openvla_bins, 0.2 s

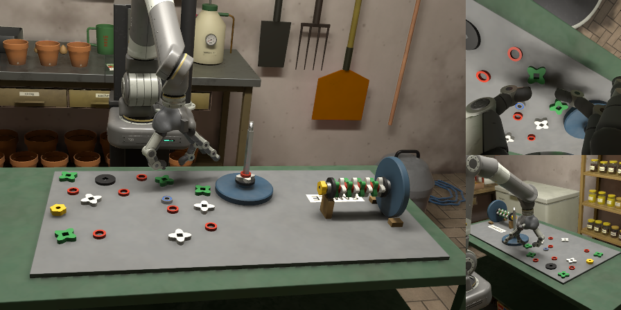R -167 29 1462, -7 92 39, 81 -18 56, 40, tips 0 -33 157, 30 124 157, 0 31 160, -30 125 157. Base. Camera 713, 9 -91 -41

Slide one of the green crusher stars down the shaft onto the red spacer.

117 129 128 130 128 130 67 128 128 128 128 128 128 128 128 128 128 128 128 128 128 128
